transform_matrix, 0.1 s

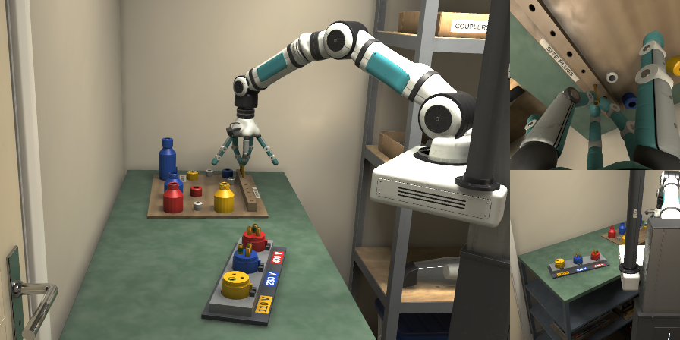R 739 -120 95, 0 0 -100, 65 -76 0, 4, tips 0 -9 145, 100 -33 140, 7 9 145, -6 9 146, -103 -33 138. Base. Camera -265 1391 581, 51 -81 -27, -84 -55 4
matrix: 0.756 0.655 0.003 0.739 0.655 -0.756 0.002 -0.120 0.004 0.000 -1.000 0.095; gripper: 0.004; thumb: 0.000 -0.009 0.145; index: 0.100 -0.033 0.140; middle: 0.007 0.009 0.145; ring: -0.006 0.009 0.146; little: -0.103 -0.033 0.138
base: 0.000 0.000 0.000

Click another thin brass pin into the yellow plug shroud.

matrix: 0.756 0.655 0.002 0.730 0.655 -0.756 0.003 -0.107 0.003 -0.001 -1.000 0.135; gripper: 0.030; thumb: 0.000 0.024 0.114; middle: -0.012 -0.017 0.118; ring: 0.013 -0.018 0.118; little: -0.098 -0.032 0.140
